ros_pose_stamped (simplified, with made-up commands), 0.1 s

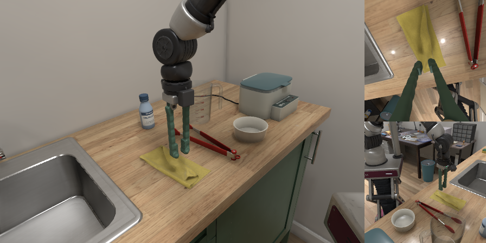R 353 461 79, -6 3 -100, 64 -77 -6, 16. Camera -135 401 422, 88 9 -47, 6 -100 -7
pose: {position: {x: 0.3531, y: 0.4609, z: 0.0786}, orientation: {x: -0.940, y: -0.341, z: 0.022, w: 0.025}}
gripper: {position: 0.0157}

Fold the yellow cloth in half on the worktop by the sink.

pose: {position: {x: 0.3354, y: 0.4511, z: 0.0721}, orientation: {x: -0.964, y: -0.266, z: 0.011, w: 0.012}}
